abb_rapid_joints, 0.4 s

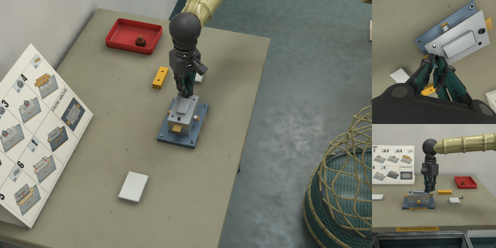R joints 112 19 69 79 114 82 -58, 847 11 95, 0 0 -100, 93 37 0, 9. Torso joints 504. Camera 931 1039 1132, -6 -65 -76, -100 8 0
MoveAbsJ [112.4,18.7,68.8,78.7,113.6,81.6,-57.7], vmax, fine, tool0;
g_MoveTo 9.3;
Set_torso [504.4];

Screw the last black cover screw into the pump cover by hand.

MoveAbsJ [117.0,18.0,62.7,81.6,118.5,77.6,-11.4], vmax, fine, tool0;
g_MoveTo 0.0;
Set_torso [503.5];
